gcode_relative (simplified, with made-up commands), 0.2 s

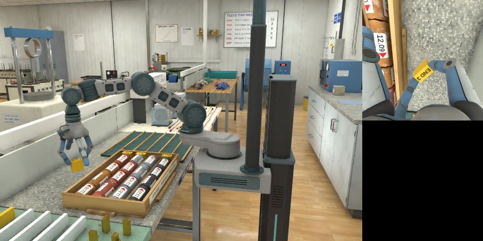R 639 232 93, -2 3 -100, 75 -66 -4, 160, tips 0 -126 136, 33 0 160, 0 128 134, -27 0 158. Base. Camera -46 1262 537, 22 -94 -24, -97 -23 -1

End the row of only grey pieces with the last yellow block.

G91 G1 X-26.1 Y-22.8 Z26.0 A-0.3 B-0.5 C13.5 S160.4
